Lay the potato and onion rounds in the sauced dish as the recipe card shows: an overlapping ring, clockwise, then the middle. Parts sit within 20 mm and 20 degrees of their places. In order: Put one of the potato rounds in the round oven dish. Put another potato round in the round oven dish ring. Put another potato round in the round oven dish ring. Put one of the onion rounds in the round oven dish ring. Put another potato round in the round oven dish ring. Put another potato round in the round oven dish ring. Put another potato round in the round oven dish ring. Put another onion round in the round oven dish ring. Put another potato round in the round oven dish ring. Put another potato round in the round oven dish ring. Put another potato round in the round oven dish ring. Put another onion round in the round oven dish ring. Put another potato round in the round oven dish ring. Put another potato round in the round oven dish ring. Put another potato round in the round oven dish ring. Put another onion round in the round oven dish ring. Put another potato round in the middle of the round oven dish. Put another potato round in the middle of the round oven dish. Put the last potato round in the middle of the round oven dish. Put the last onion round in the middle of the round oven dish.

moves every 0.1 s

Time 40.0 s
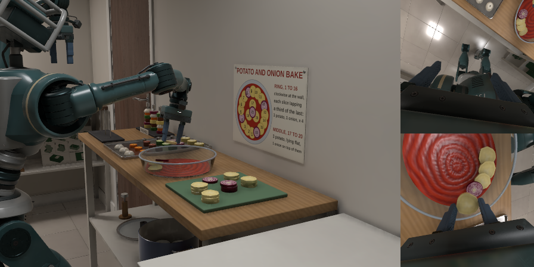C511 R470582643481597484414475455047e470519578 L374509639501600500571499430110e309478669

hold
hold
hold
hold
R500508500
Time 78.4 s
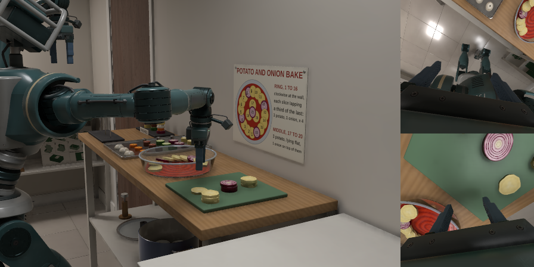C511 R500587572499600507490506401066e473529501 L374509639501600500571499430110e309477669

R498507445494504499500
R498507447495503499500
R498506457
R499504471498501500500
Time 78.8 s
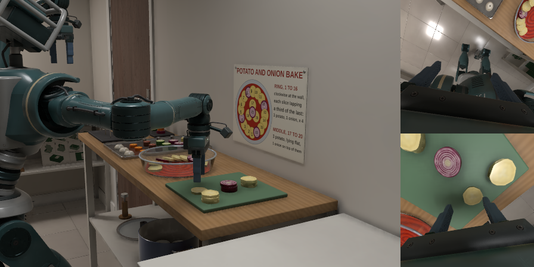C511 R499590551500600501486501401066e462536486 L374509639501600500571499430110e309477669

R499502486
hold
hold
hold
R500507500
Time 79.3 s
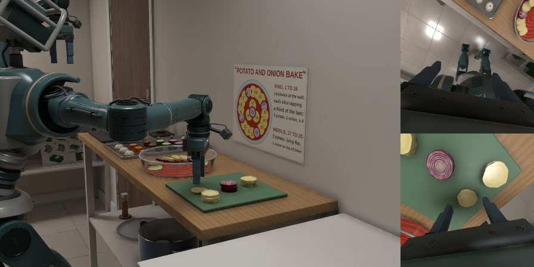C511 R499590549500600500486500401066e460537484 L374509639501600500571499430110e309477669

R500513500
R500516500
R500515500
R500511500
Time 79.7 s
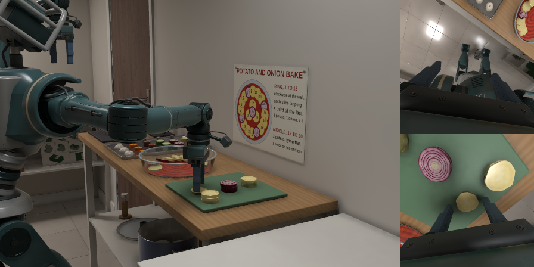C511 R499596549500600500485500401066e461537485 L374509639501600500571499430110e309477669

R500507500
R500503500
hold
R500500501500500500479
